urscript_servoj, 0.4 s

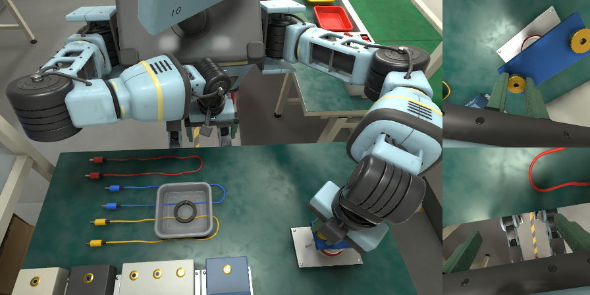R joints 144 6 -93 122 105 -79 115, 305 33 48, 0 1 -100, 0 -100 -1, 110. L joints 145 32 -99 72 106 -96 -13, 623 227 130, 0 -1 -100, 80 60 -1, 24. Torso joints 264. Base. Camera 739 -3 644, -55 8 -83, 11 99 2
servoj([2.5210, 0.1023, -1.6268, 2.1345, 1.8372, -1.3743, 1.9996]) # right
rq_move(0) # right
servoj([2.5375, 0.5506, -1.7323, 1.2555, 1.8472, -1.6785, -0.2332]) # left
rq_move(199) # left
set_torso([0.264])
set_base([0.000, 0.000, 0.0000])

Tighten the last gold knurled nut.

servoj([2.5223, 0.1018, -1.6253, 2.1353, 1.8383, -1.3749, 2.0010]) # right
servoj([2.4996, 0.5624, -1.6579, 1.2693, 1.8000, -1.7103, -1.1832]) # left
rq_move(255) # left
